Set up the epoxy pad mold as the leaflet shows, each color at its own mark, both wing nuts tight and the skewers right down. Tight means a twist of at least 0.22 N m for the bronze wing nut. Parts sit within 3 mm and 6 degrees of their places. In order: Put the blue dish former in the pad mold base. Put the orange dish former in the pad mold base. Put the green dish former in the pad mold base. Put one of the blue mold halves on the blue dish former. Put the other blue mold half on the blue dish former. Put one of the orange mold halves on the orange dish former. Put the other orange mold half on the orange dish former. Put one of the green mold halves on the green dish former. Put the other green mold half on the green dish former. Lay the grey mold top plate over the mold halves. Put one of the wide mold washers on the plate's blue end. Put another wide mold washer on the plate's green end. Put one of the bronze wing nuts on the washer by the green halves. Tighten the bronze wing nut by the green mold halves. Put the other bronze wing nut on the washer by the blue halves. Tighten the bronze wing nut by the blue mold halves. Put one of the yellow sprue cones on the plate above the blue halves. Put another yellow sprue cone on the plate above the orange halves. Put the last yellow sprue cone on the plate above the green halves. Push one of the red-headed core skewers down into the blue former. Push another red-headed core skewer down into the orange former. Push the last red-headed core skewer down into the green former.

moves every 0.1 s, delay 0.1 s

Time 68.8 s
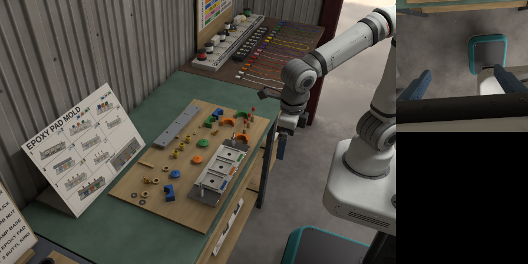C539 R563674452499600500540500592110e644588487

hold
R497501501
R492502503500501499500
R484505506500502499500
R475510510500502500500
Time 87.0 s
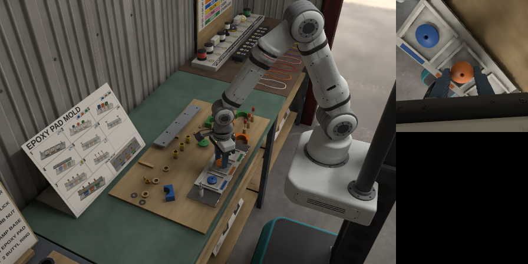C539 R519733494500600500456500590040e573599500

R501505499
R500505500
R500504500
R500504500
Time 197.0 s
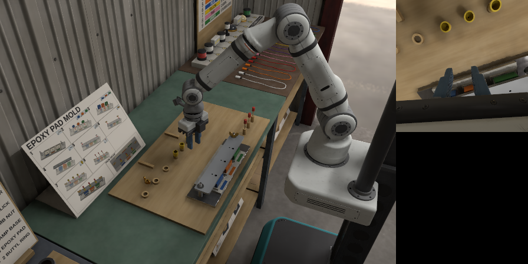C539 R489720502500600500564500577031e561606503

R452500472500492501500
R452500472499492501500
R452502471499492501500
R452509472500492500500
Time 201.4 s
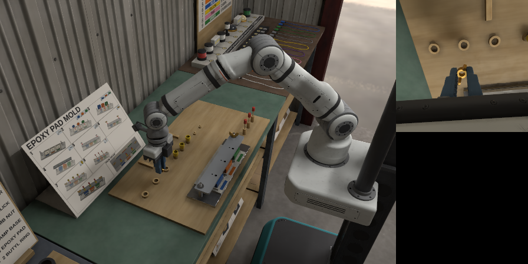C539 R473721472499600500546500589015e551616489

R548499482
R547499483
R543500484
R537501486
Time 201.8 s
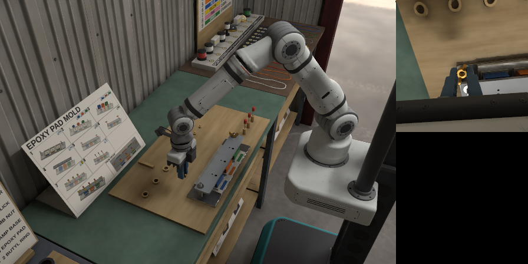C539 R490721466499600500546501589015e563607487

R526501490
R517501494
R508501498
hold
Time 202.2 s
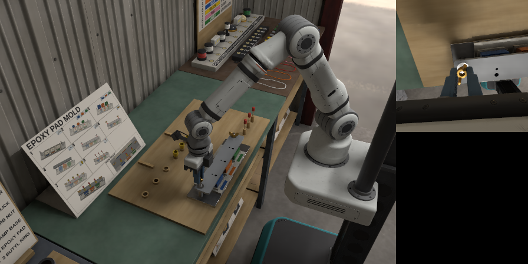C539 R500722462500600500546501589015e568604486

hold
hold
R500501500
R500503499501500500500
R501505499
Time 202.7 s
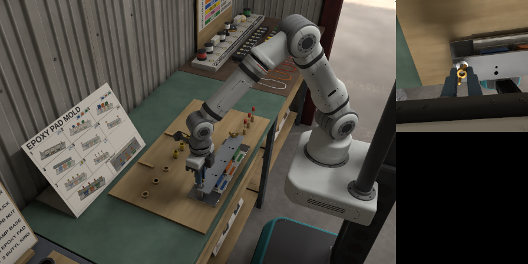C539 R500722462500600500546500589015e567604486

R501506499
R501506500
R500505500
R500505500
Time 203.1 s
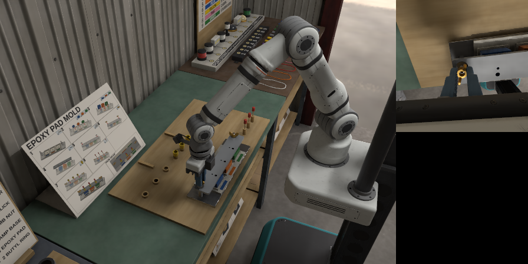C539 R500725462500600500546500589015e566605485

R500505500
R500505500
R500503500
hold
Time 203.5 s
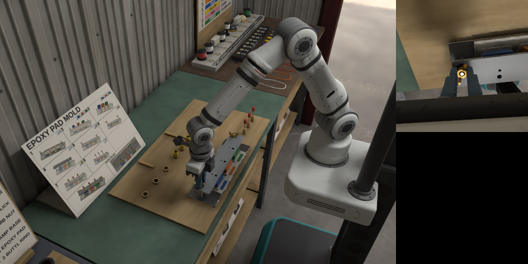C539 R500726462500600500546500589015e565606485

hold
R500501500500507500500
R500501500500518500500
R500501500500534500500
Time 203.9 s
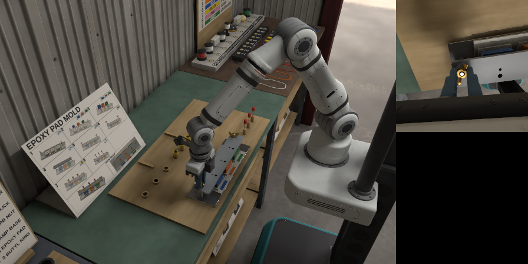C539 R500726462500600500556500583015e565606485

R500501500500548500500
R500501500500553500500
R499501500501549500500
R500501500501536500500
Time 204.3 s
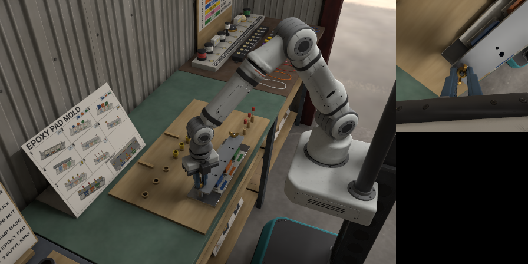C539 R500726462500600500596500529015e565606485

R500501500500522500531
R500501500500510500500
R500501500500504500500
hold
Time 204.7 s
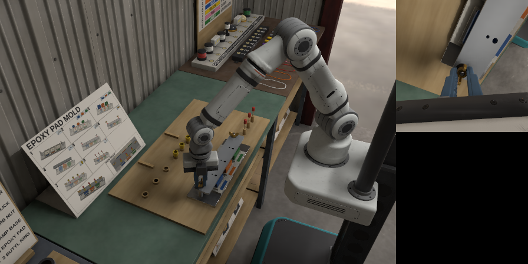C539 R500727462500600500600500509028e565606485

hold
hold
hold
hold
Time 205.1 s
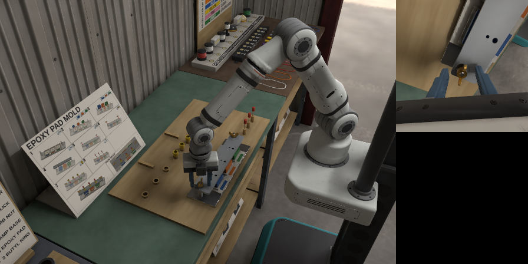C539 R500727462500600500600500509046e565606485

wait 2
R504495501500499500500
R508490502
R509491509
R507496516500499500500
R509500518
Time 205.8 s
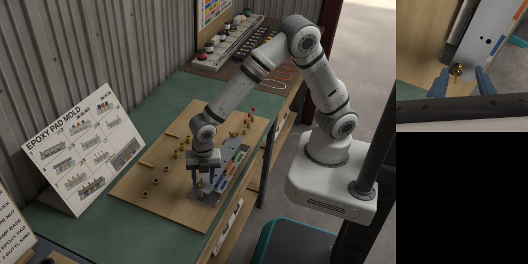C539 R503724464500600500599500510046e569603487

R512500513500499500500
R517500504
R517500496
R515500488500499500500
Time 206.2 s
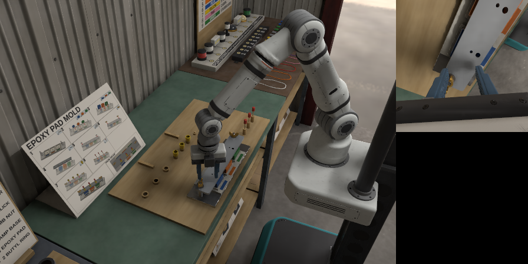C539 R508724468500600500599500511047e572601489

R511500482
R505500479500499500500
R499500478500499499500
R492500482
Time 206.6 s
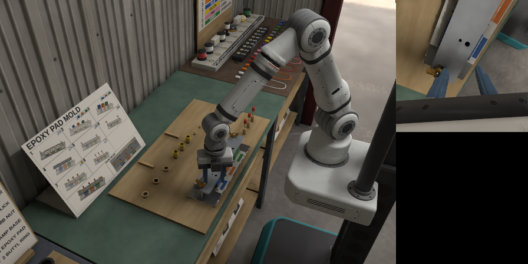C539 R512724461500600500599500513046e573601485

R486500487500499500500
R483500496
R482500503499498500500
R484500511
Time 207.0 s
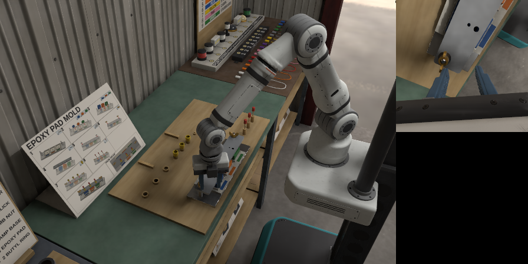C539 R506724458501600500599499514046e569604484

R487500518
R495500521500499501500
R501500523
R508500520501499500500
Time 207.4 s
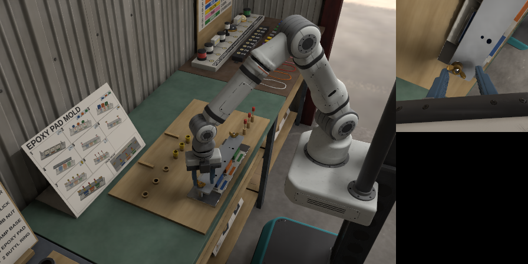C539 R503724465500600500599500516046e568603487

R513500514
R517500505500499500500
R518500497500499500500
R516500489
